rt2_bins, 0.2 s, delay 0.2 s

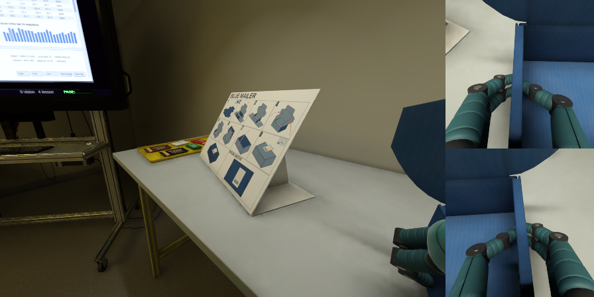R 487 -244 872, 65 0 -76, 7 -100 6, 3, tips 0 -12 143, 12 8 146, -12 8 146. L 453 -7 875, 64 11 -76, 11 -99 -5, 4, tips 0 10 142, 12 -12 145, -12 -11 145. Base. Head 46 17. Camera 173 66 1071, 67 68 -30, 72 -70 0

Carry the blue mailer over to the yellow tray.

0 128 128 128 128 128 128 255 128 128 128 128 128 128 128 128 128 128 128 128 128 128 128 254 128 128 128 128 128 128 128 128 128 119 150 124 128 128
